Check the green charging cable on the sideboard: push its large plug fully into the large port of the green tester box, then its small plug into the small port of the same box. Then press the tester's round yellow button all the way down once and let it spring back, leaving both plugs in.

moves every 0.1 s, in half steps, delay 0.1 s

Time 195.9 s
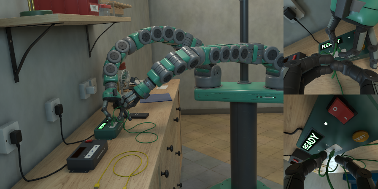C513 R461601592506582443582529549054t500484645i512596634m488515646e500514667 L474588587422562493529547583000t500507630i512497630m488498632e581539627

R497496499501466510500
R495498497500466513500
R499500498502466512500
R495498497502466512500
R491498503500462513500i500498502
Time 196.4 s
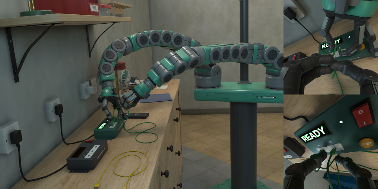C513 R461599591514584447561535571055t500484645i512598633m488515646e497517665 L474588587422562493529547583000t500507630i512497630m488498632e581539627

R483498506501458515500i500495505 L498500501
R475498508500456519500i500492507
R500500500500498500500i500489508
Ri500491507
R499502496 L500500500
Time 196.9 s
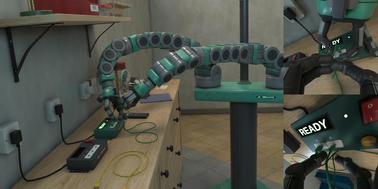C513 R463599591517585450555534576054t500484645i512597634m488515646e497518663 L474588587422562493530547583000t500507630i512497630m488498632e581539627

hold
R494502502499494503500i500494504 L500500500500500500500
R494500502499496504500
R496498501505498509500 L500500500
R498496501513498514500
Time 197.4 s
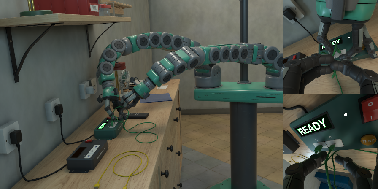C513 R464599590518585451553534578053t500484645i512595636m488515646e497518663 L474588587422562493529547583000t500507630i512497630m488498632e581539627

R498494501521498518500
R496492499526496521500
R494492500528490520500
R492492501528486520500
R494498500525482519500 L500500500
